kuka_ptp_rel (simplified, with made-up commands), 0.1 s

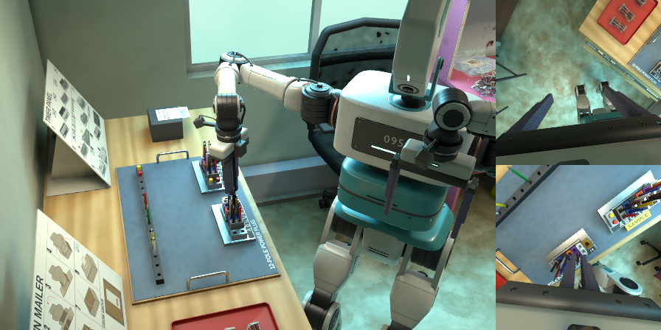R joints 90 104 -80 136 -81 95 -58, 256 -389 118, 0 5 -100, -100 -1 0, 12. L joints 135 35 -98 106 -50 98 -109, 350 130 314, 0 0 -100, 0 -100 0, 128. Torso joints 311. Base. Camera 1253 233 1035, -71 -40 -58, -51 86 2

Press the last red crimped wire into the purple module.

R: PTP_REL {A1 1.21, A2 -0.99, A3 2.86, A4 -1.22, A5 2.60, A6 3.19, A7 0.40}
